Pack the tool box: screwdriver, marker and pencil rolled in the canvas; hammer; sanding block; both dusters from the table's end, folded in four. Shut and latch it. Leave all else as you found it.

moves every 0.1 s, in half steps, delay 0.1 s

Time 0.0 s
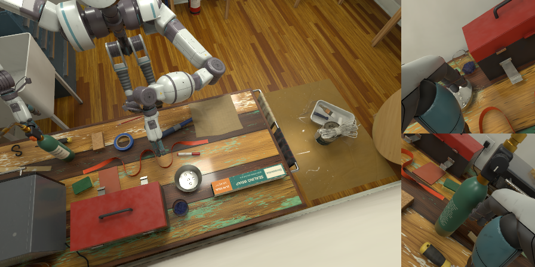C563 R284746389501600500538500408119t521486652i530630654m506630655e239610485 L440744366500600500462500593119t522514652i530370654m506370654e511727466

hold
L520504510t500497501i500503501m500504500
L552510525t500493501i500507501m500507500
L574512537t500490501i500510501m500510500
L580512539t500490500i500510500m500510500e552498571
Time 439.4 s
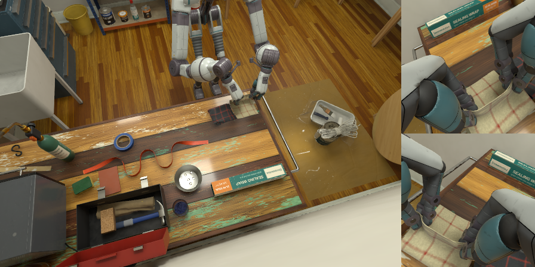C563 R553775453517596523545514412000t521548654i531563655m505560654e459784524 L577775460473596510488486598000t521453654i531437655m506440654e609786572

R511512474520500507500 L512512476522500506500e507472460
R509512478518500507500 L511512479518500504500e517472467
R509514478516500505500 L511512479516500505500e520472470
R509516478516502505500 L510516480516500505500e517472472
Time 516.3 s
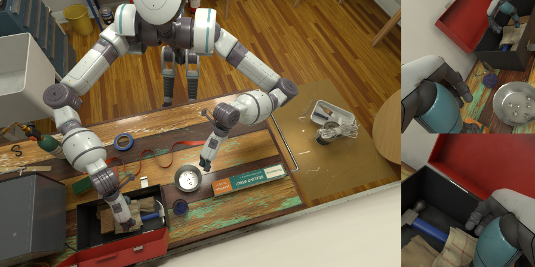C563 R414762285498600504527505404070t521513653i530603654m506603654e336699398 L506734340502600493541505591039t521472653i530412654m506412655e602725430

R487438515484500495500
R488438514484500495500
R488438514484500495500e459480529
R488444514484500495500e462484529
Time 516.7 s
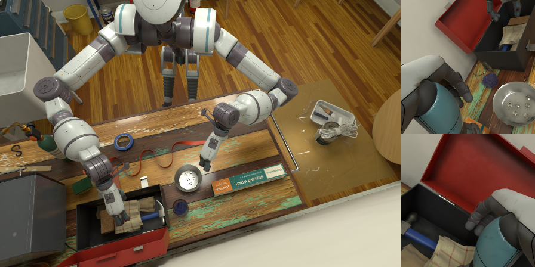C563 R412749288502600491527491404070t521513653i530603654m506603654e327696405 L506735340502600493541505591039t521472653i530412654m506412655e602725430

R492464509e478490517
R497490502
hold
R502500499500500500500
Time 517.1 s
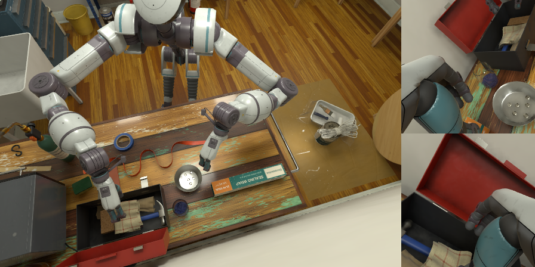C563 R411744289504599487527486405070t521513653i530603654m506603654e324695407 L506735340502600493541505591039t521472653i530412654m506412655e602725430

R500500500
R499494498t500504500i500498500m500498500
R501468484496500498500t500507500i500495500m500495500
R501438469493500498500i500495500m500495500
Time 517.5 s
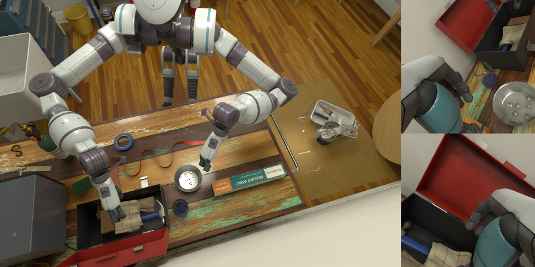C563 R411742287504599485527485405064t521516653i530601654m506601654e324694406 L505734340502600493541505591039t521472653i530412654m506412655e602725430

R504424462490500497500t500505500i500495500m500495500e515470486
R502424463490500497500t500503500i500495500m500495500e516468485
R500424464490500497500t500504500i500497500m500498500e514472489
R501426462490500497500t500499500i500499500m500499500e519476485
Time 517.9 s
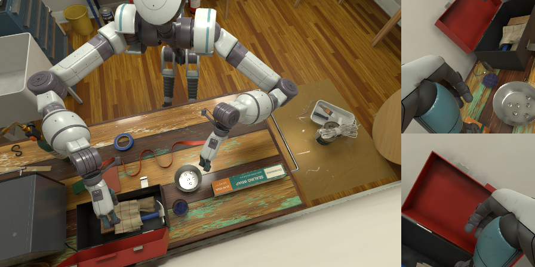C563 R411725279506598479526478406053t521521653i530595654m506595654e327688404 L506734340502600493541505591039t521472653i530412654m506412655e602725430

R505438454492500499500t500502500i500497500m500497500e525480483
R507452447492500499500t500503500i500496500m500495500e533484477
R509456443492500499500i500496500m500495500e536486478
R507454444492500499500t500504500i500496500m500495500e539484475
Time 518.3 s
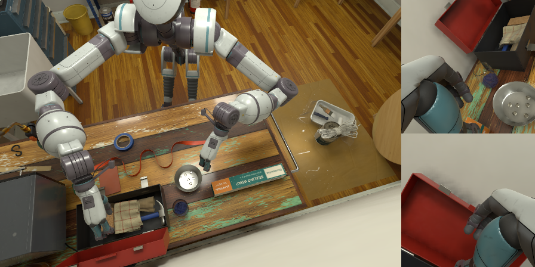C563 R413713268507596474526473408047t521524653i530591654m506590654e334684399 L506734340502600493541505591039t521472653i530412654m506412655e602725430

R509454446490500497500i500496500e541486474
R509458446492500496500t500503500i500496500m500496500e543490474
R511476439493500498500t500503500i500496500e551494474
R514496429493500500500t500503500e563500470
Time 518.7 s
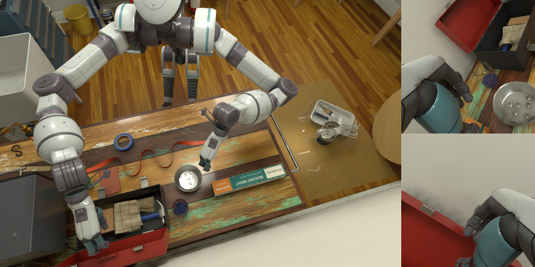C563 R415704255510595469526467409038t522527653i530586654m506586654e345681393 L505734340502600493541505591039t521472653i530412654m506412655e602725430

R516506425494500499500t500499500i500501500e573506467
R515506431494502499500t500505499i500497499m500498499e573504470
R510504460t500500501i500499500m500501500
R503502488t500501500i500500501m500499500
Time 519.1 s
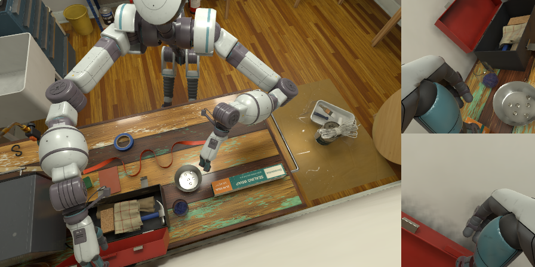C563 R418706241510594467526465410033t522530653i530584654m506585654e359682386 L506735340502600494541505591039t521472653i530412654m506412655e602725430

Rt500509498i500495499m500497499
Rt500501500i500501500m500500501
R498504501t500499501i500500501m500500501
R500520503t500497501i500502501
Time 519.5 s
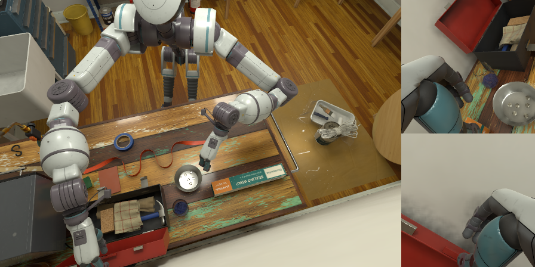C563 R417705242509593466525464410032t521532653i530584655m506584655e359682387 L505734340502600493541505591039t521472653i530412654m506412655e602725430

R498536507t500504499i500496499m500498499
R496534508t500503500i500497500m500497500
R498522507i500498500m500499500
R500514503t500504499i500497499m500498499
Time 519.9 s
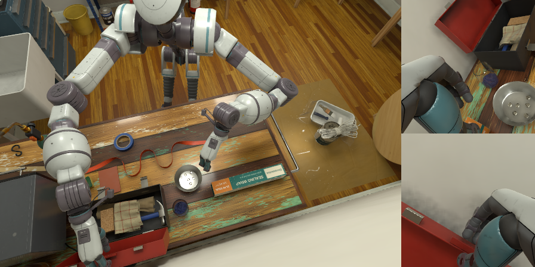C563 R417712243509593466525464410027t522534653i530581655m506582655e356685387 L505734340502600493541505591039t521472653i530412654m506412655e602725430

R500514503t500501500i501500500m500499500
R501508502i500501500
Rt500498501
R500500500
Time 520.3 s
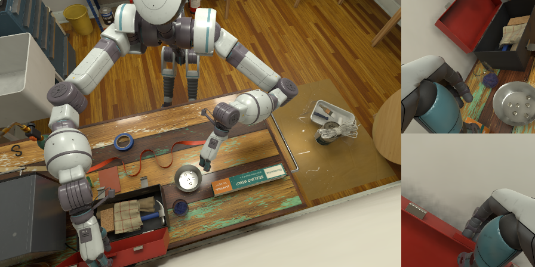C563 R417713243509593466525464410026t521534653i530581654m506581655e355687388 L506734340502600493541505591039t521472653i530412654m506412655e602725430

hold
R500500503t500501500
R495496516496500498500t500503500i500499500m500499500
R490492533493500498500t500507498i500497499m500498499
R484490542490500497500t499500500i500501500m500499500e438502527
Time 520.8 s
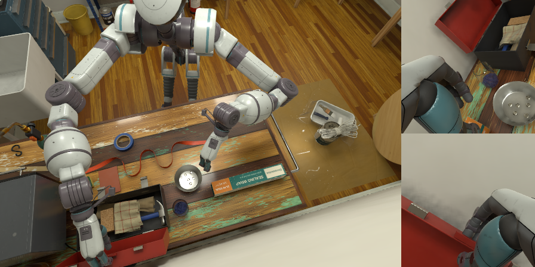C563 R416713246510592463525462411023t522538653i530581654m506581655e350687390 L506735340502600493541505591039t521472653i530412654m506412655e602725430

R486490544490500497500t500502500i500498500m500498500e439502532
R487492545492498496500t501504499i500496499m500497499e442504532
R488494544492498496500t501506499
R487496543492500496500t501507498i500495498m500496498
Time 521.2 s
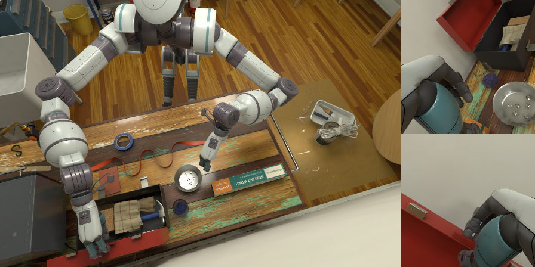C563 R413711256512589456525455414017t522542652i530579654m506579654e337688397 L506735340502600493541505591039t521472653i530412654m506412655e602725430

R487498543493500498500t500502499i500498499m500498499
R489502541492500499500t500503499i500497499
R489504539490500497500t500499500i500499500
R490504536492500496500t500501500i500498500m500499500
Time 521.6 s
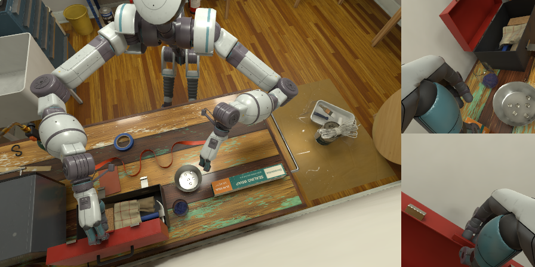C563 R411711264514586450523448418012t522545651i530577653m506578653e327693404 L506734340502600493541505591039t521472653i530412654m506412655e602725430

R490506530492500496500t500502500i500498500
R495504519t500504500i500496500m500498500
R499504506497498500500t500503499m500497499
R502500499t500503499i500496499
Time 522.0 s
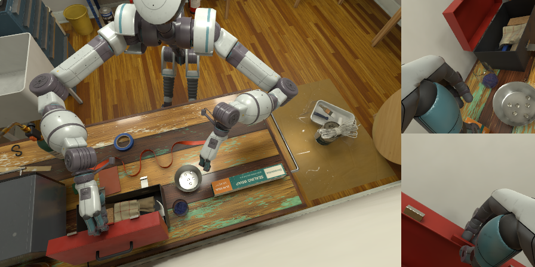C563 R410711268515583446523444420007t523548651i530575653m506576653e323696407 L505734340502600493541505591039t521472653i530412654m506412655e602725430

Rt500503499m500497499
R500500503t500502500m500498500
R495504516497500500500
R492508529493500498500t500502500i500497500e474518525
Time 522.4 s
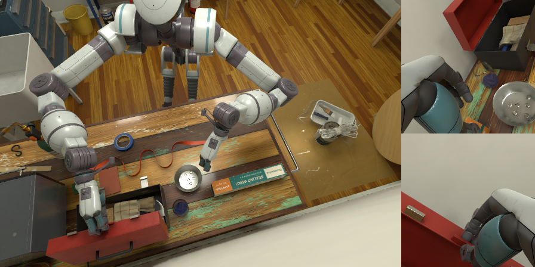C563 R409712270515583446523444421004t522549651i530574653m506574653e322697408 L506735340502600493541505591039t521472653i530412654m506412655e602725430

R488510534490500497500m500498500e470526530
R490510533489500496500i500498500m500499500e473528528
R493508523490500497500t500501500i500500499
R495506516490500497500
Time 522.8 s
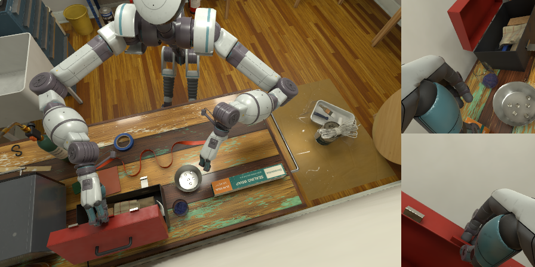C563 R407714276517578440522437425004t522549651i530573653m506573653e316703414 L505735340502600493541505591039t521472653i530412654m506412655e602725430

R497504512492500496500m500501500
R497506515492500496500m500500499
R497506515490500497500t500501499i500500501
R495506514492500499500t500499499i500501500m500501500
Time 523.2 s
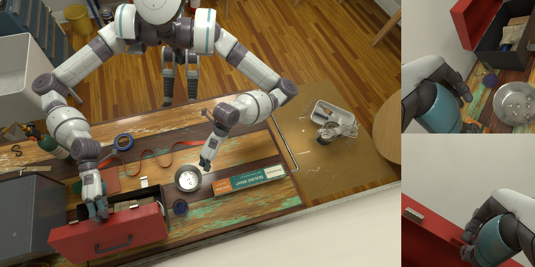C563 R407714279519573435520432429005t522549651i530574653m506574653e314709418 L506734340502600493541505591039t521472653i530412654m506412655e602725430

R497506512492500499500t500495499i500505500m500505500
R497506512490500497500t500496500i500502500m500502501
R497508512492500496500t500493501i500505501m500504501
R496508511493500498500t500494502i500504501m500503501
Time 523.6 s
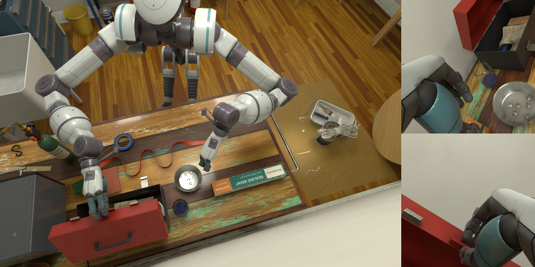C563 R406715282520569430519427434014t522543651i530577653m506577654e313715421 L506735340502600493541505591039t521472653i530412654m506412655e602725430

R497508510493500498500t500489502i500508501m500507501
R497508510493500498500i500504501m500503501
R497508512494500499500t499490501i500506500m500505500
R497506512493500498500i500503500m500502500
